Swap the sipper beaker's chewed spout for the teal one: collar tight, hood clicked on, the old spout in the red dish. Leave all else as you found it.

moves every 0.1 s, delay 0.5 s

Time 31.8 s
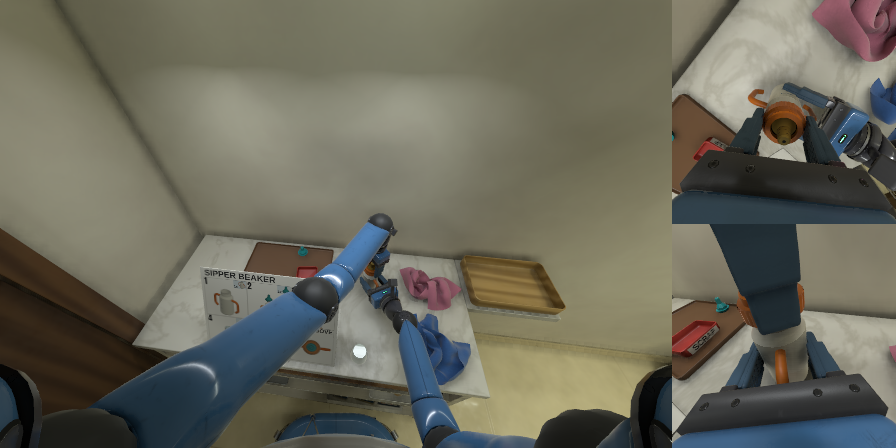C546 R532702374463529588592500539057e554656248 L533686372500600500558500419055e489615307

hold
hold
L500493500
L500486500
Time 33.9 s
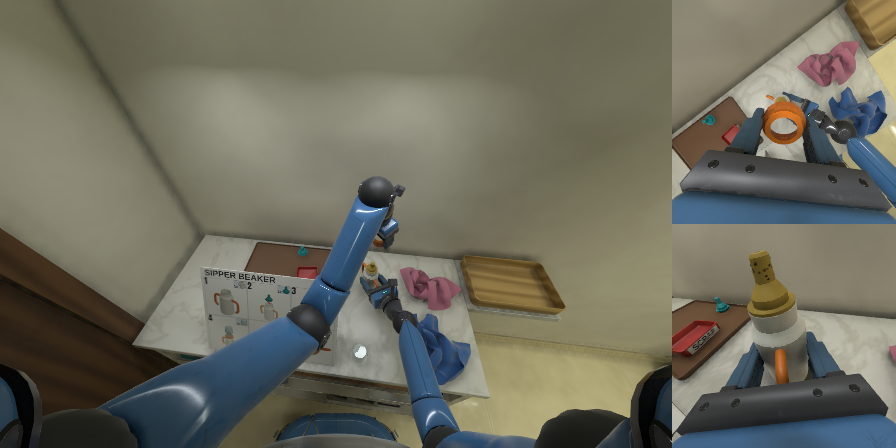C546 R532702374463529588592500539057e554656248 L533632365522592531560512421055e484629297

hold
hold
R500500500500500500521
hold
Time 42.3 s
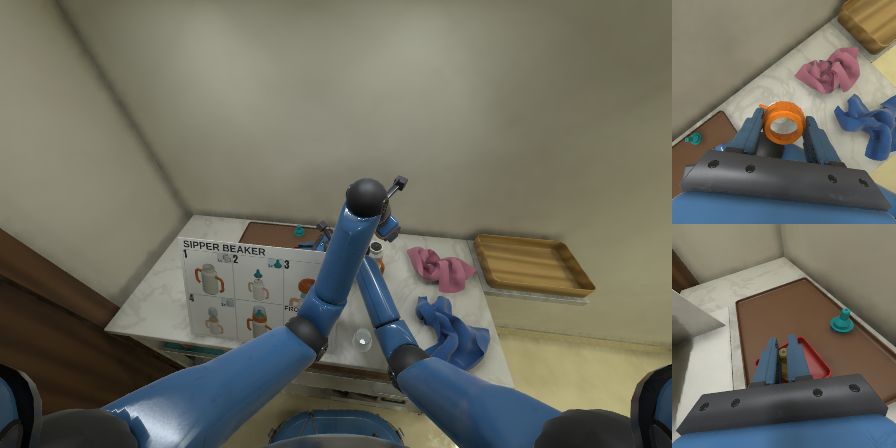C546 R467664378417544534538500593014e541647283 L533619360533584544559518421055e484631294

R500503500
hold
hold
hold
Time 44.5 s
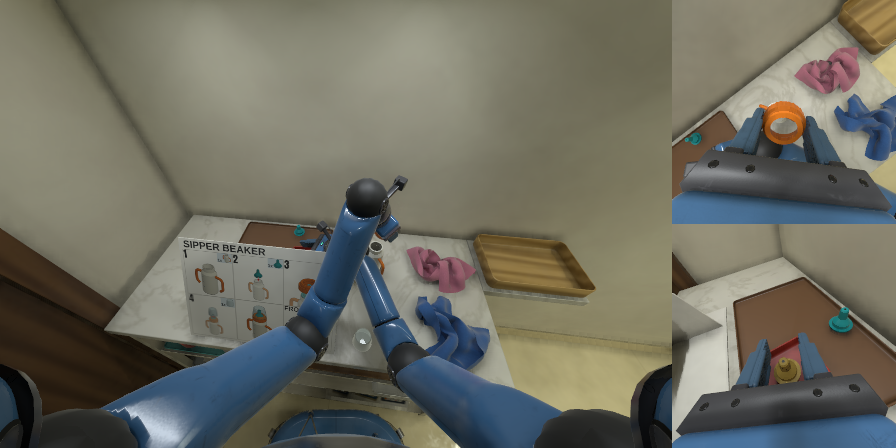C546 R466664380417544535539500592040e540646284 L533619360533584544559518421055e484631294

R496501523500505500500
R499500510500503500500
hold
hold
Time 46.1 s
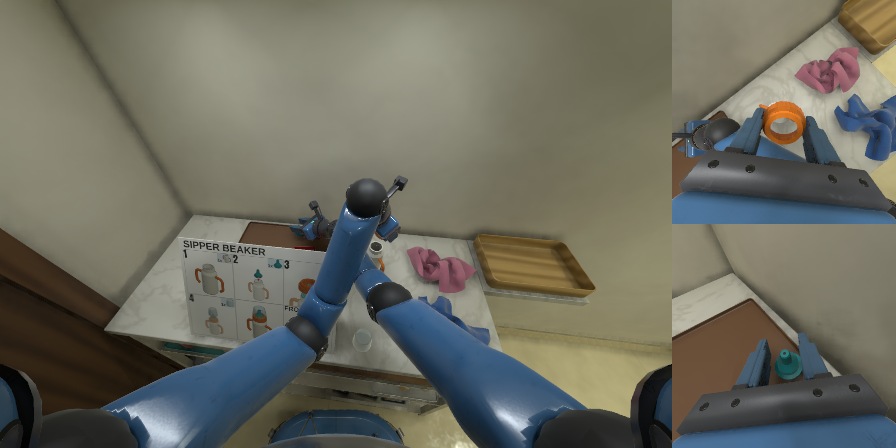C546 R460670413427544553559501581040e530623309 L533619360533584544559518421055e484631294

hold
hold
hold
hold
hold
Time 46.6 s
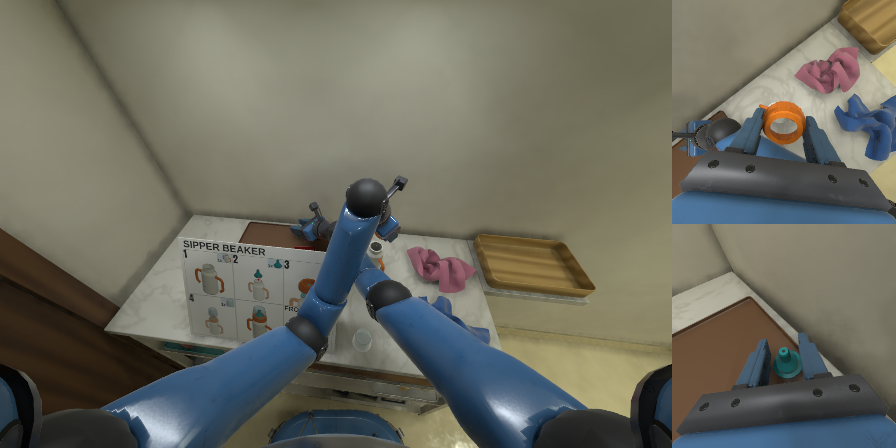C546 R460671413428544553559501581040e529623310 L533619360533584544559518421055e484631294

hold
hold
R500496499
R500489499
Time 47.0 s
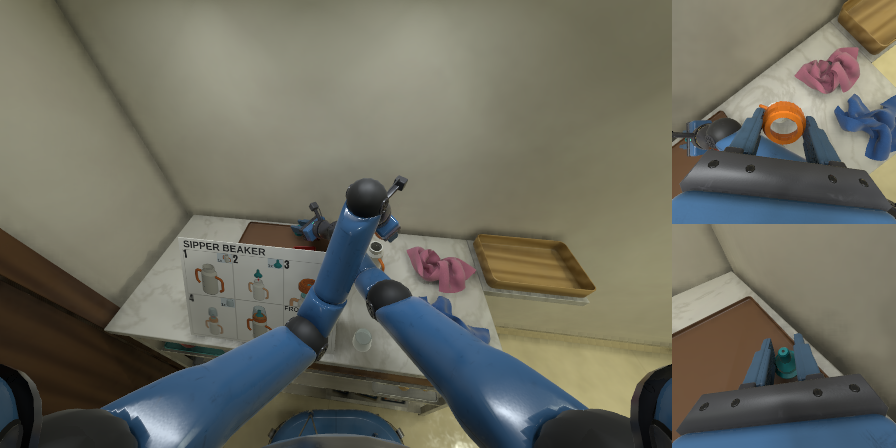C546 R460671413428544553559501580022e529623310 L533619360533584544559518421055e484631294

R505484497500499500500
R515482491500497500500
R520486487500496500500
R518492487500496500500
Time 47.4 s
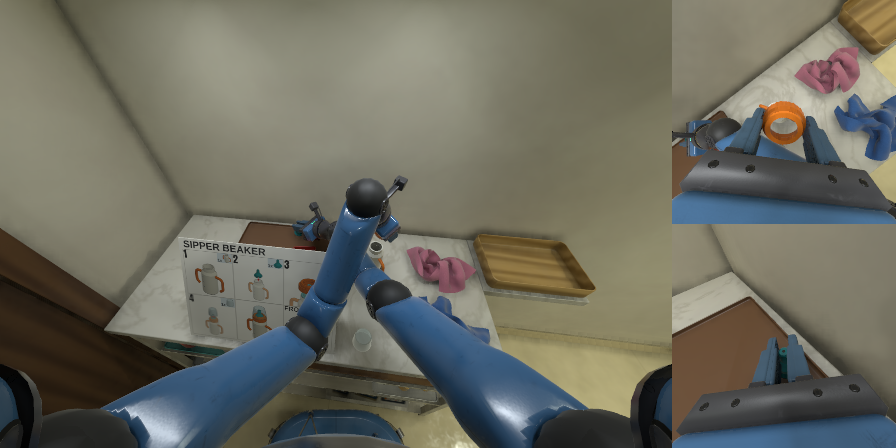C546 R460671413428544553559501581014e529623310 L533619360533584544559518421055e484631294

R513497491
hold
hold
hold
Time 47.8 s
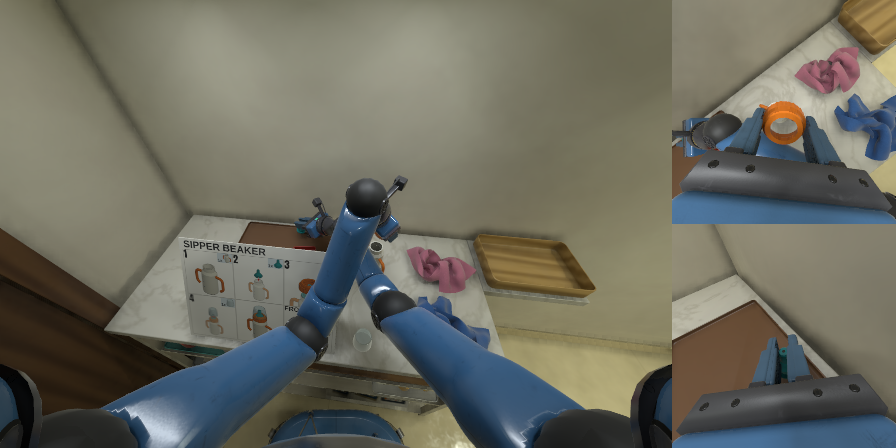C546 R464664410426544551557500582014e532628306 L533619360533584544559518421055e484631294

R500499500
R500497500 L500498500
R500493500e500494500 L500493500e499494500
R500487500e500487500 L500486500e499487499
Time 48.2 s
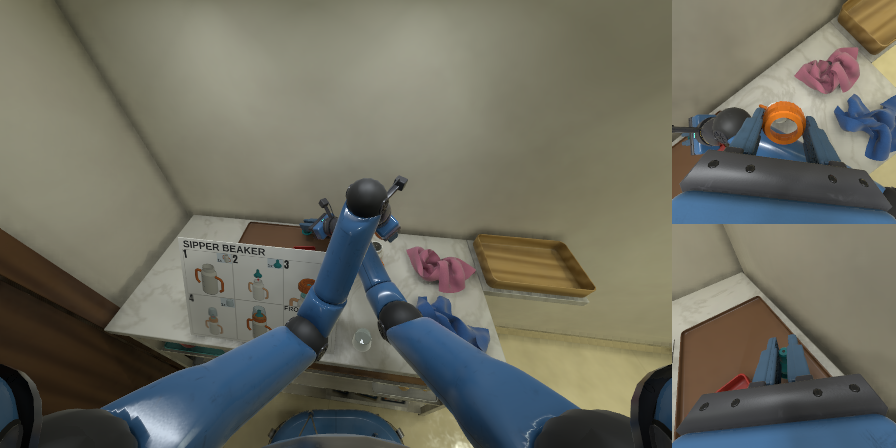C546 R468663407425544549555501584014e536633302 L533619360533584544559518421055e484631294

R500480499e501482500 L500480499e500482500
R500475499e501481499 L500476499e501479501
R500476499e500480500 L500476499e501479501
R500478500e500480500 L500477500e500479501
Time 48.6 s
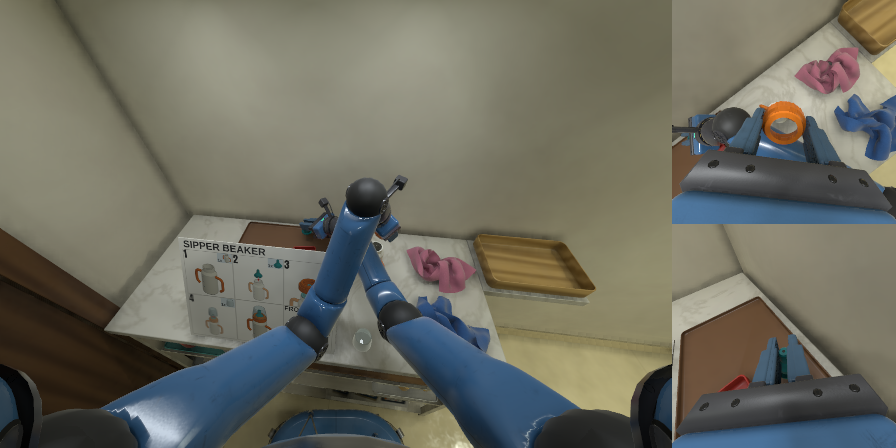C546 R468662407425544549555501584014e536633302 L533619360533584544559518421055e484631294

R500479500e500480500 L500479500e500480500
R500480500e500480500 L500480500e499481499
R500481500e500480500 L500480500e499481499
R500481499e500480500 L500480500e499481499
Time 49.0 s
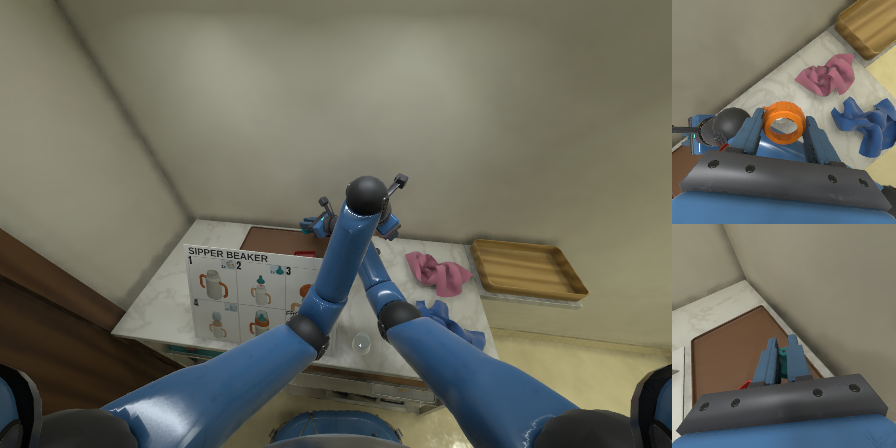C546 R469661407425544549555500584014e536634302 L533617360533584544559518421055e484632294

R500480499e500480500 L500480499e499481499
R500478500e500480500 L500479499e500480499
R500479500e500480500 L500480500e500481500
R500481500e500480500 L500481500e499481499
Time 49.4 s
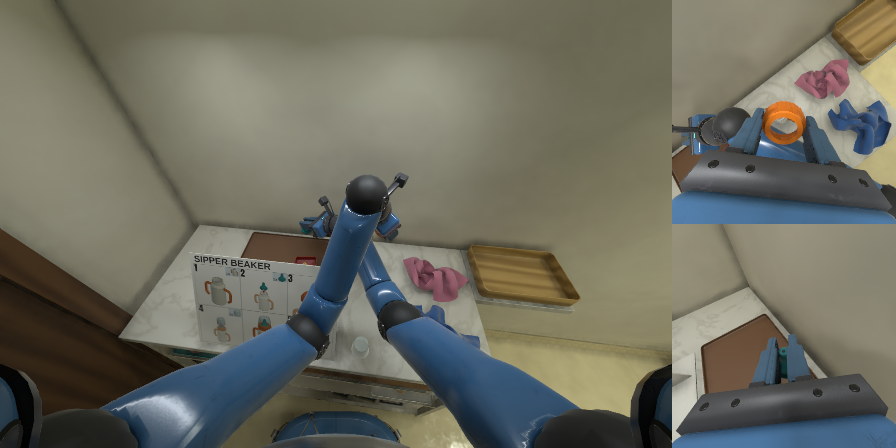C546 R468661407425544549555501584014e536634302 L533617360533584544559518421055e484631294

R500485500e500480500 L500484500e498483497
R500490500e500484500 L500490500e497488497
hold
hold
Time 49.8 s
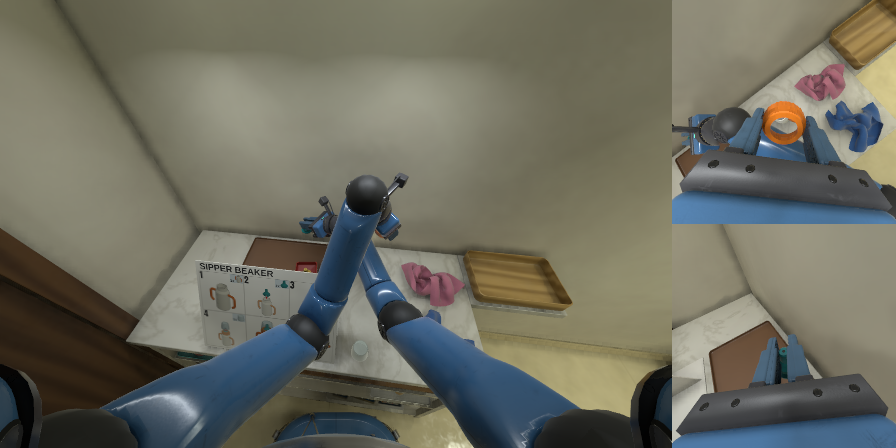C546 R468661407425544549555501584014e536634302 L533617360533584544559518421055e484631294

hold
R500499500
hold
R502500498
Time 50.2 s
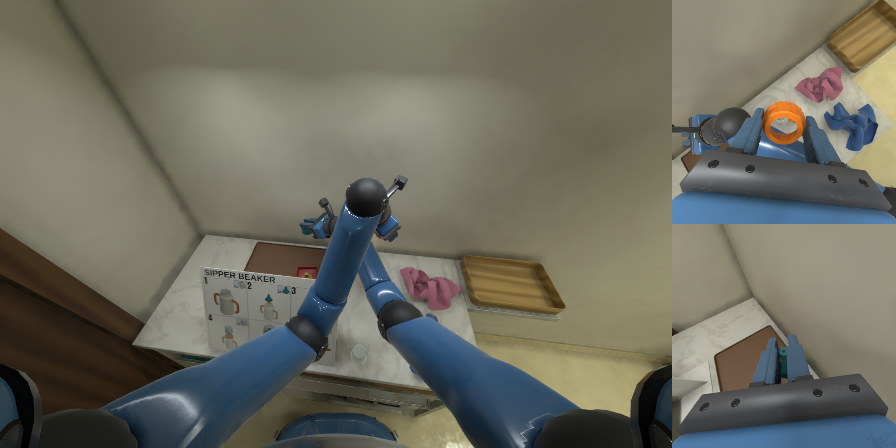C546 R469663407425544549555501584014e536633302 L533619360533584544559518421055e484632294

R508503495500502500500
R517506491500504500500
R529511485499507499500
R538514481499510498500
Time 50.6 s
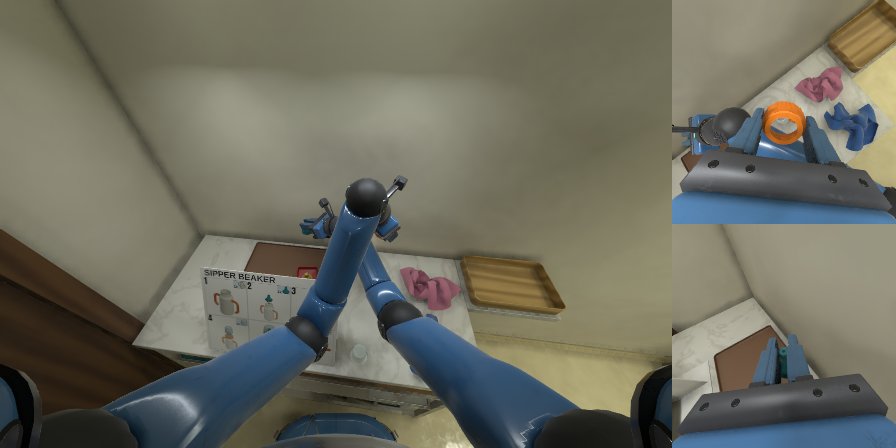C546 R469663407425544549555501584014e536633302 L533619360533584544559518421055e484631294

R542514478499511499500
R544512477499511499500
R544510477500511499500
R544507477500512500500
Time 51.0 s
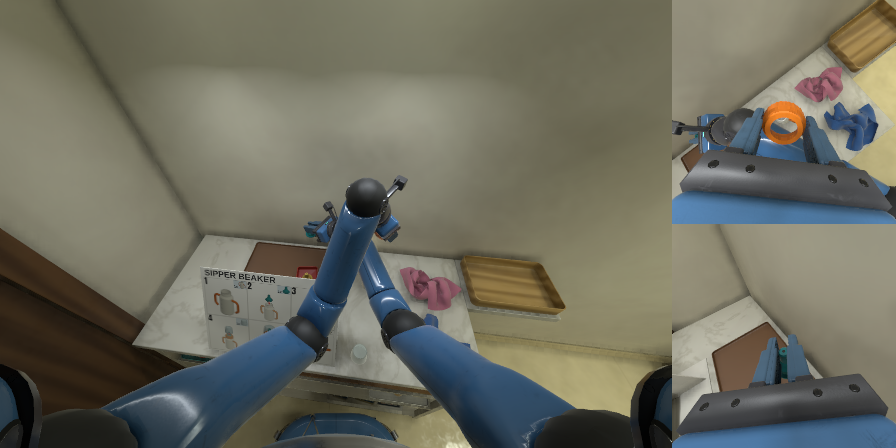C546 R474665404428545552559501581014e538636298 L533619360533584544559518421055e484631294

R545505477500512500500
R546502477501512500500
R546500477502512501500
R545499478502511501500
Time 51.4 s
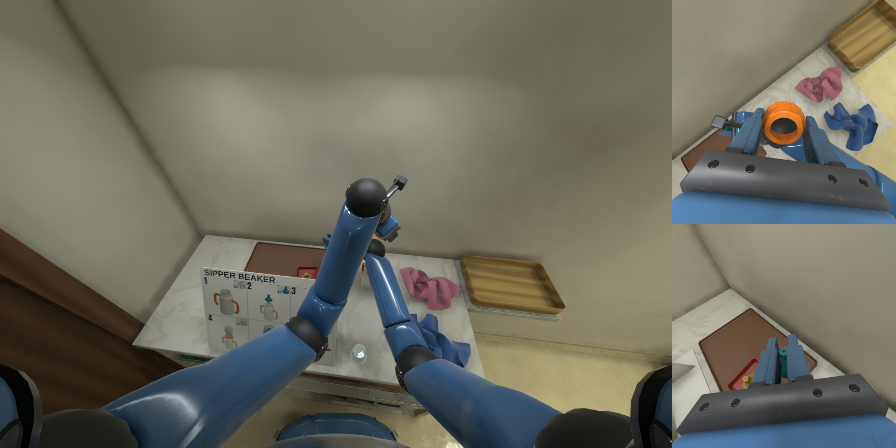C546 R493671395438547563571500570014e545647282 L533619360533584544559518421055e484631294

R542499479502511501500
R534502483502509501500
R520507491501505501500
R508508497500503500500
